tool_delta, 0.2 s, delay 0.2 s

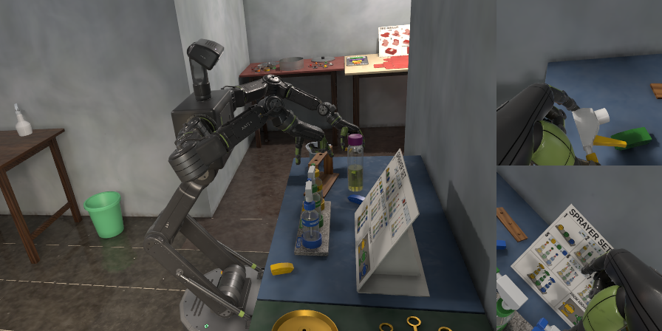R 150 534 1194, 11 99 0, 99 -11 4, 64, tips 15 -7 124, 15 100 125, 6 43 74, -10 40 66, -22 39 59. L 402 754 1760, 0 83 -56, -100 0 0, 50, tips 16 -2 125, 16 -89 126, 6 -45 62, -10 -43 56, -22 -42 51. Base. Camera 1642, -5 41 91, 99 11 0

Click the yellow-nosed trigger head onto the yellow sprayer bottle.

R499500500500500500501t501499500i500500500m500500500r500501499l500500500 L501500500500500500485t503457493i503543491m500500500r500500500l501501501 B475516501
